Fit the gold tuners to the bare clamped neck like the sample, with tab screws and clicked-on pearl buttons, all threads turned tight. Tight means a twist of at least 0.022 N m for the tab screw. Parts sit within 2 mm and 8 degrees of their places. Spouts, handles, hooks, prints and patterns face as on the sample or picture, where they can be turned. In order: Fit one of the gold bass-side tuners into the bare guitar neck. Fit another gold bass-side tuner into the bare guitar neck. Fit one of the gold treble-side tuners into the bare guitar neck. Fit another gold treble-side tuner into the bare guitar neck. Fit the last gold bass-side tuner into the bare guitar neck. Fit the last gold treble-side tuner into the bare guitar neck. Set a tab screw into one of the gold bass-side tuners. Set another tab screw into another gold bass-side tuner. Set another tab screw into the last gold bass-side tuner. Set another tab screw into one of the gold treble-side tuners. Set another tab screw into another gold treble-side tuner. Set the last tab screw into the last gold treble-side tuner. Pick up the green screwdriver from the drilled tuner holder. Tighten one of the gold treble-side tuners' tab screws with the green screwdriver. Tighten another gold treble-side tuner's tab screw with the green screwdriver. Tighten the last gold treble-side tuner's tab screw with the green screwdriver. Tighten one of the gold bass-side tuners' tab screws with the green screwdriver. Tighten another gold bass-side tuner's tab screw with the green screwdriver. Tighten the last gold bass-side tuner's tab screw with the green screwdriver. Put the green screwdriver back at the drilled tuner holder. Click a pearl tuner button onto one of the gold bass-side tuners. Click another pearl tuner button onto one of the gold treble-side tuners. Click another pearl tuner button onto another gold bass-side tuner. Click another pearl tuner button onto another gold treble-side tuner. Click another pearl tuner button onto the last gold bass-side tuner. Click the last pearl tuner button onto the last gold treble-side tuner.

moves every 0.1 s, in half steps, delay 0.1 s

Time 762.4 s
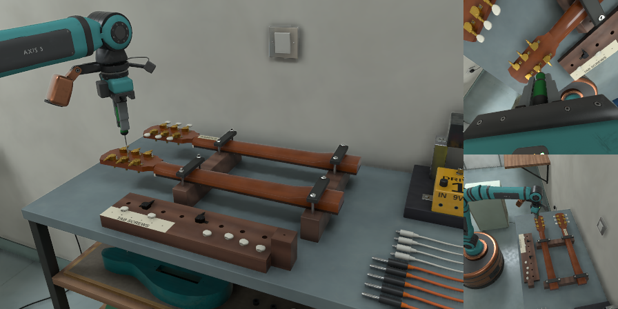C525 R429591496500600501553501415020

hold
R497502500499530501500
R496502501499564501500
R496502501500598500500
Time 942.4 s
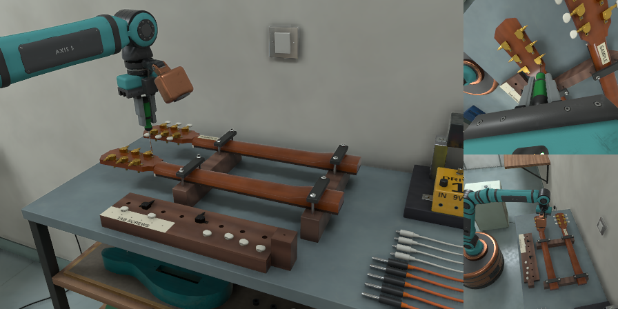C525 R444591502500600500586499552020

R497514500499628501500
R497514500500618503500
R497514500500598503500
R497514500500564503500
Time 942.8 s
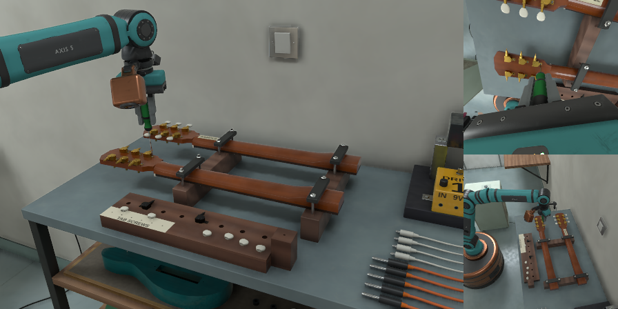C525 R443591502501600500598499481020

hold
hold
hold
hold
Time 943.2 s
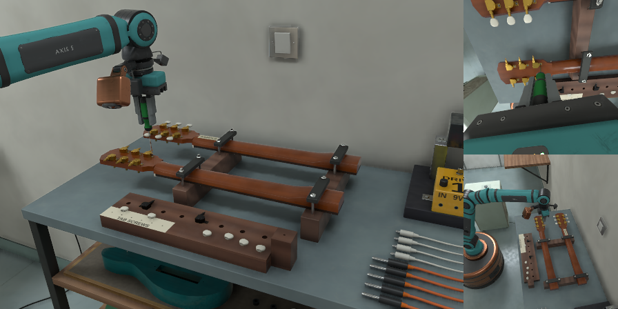C525 R443591502500600500595500469020

R497492500
R497474500499494501500
R499470499500456500500
R497478494500410500500
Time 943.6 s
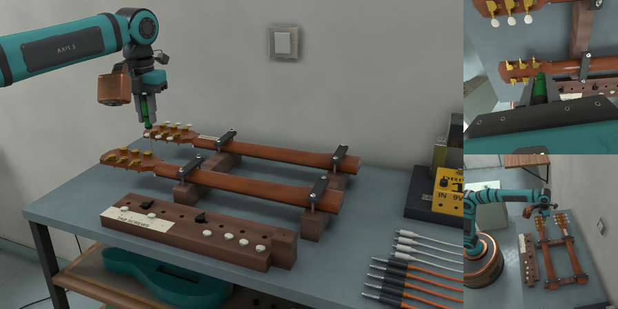C525 R444589503500600500597500477020

R500492494500382500500
R500496494500374500500
R502496496500372500500
R500496494501370499500
